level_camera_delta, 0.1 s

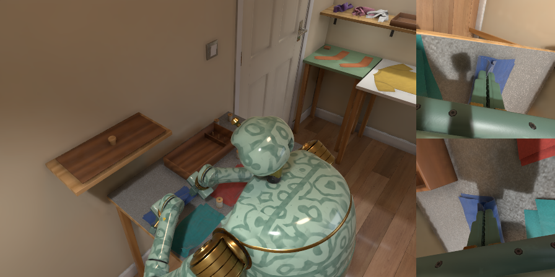R -98 1069 930, -38 86 33, 64 51 -58, 2. L -231 1070 782, -37 87 33, -64 -49 58, 2. Base. Camera 1106, -2 63 78, 100 3 0

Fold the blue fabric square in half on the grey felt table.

R509509492500500500499 L509509492500500500501 B500500500
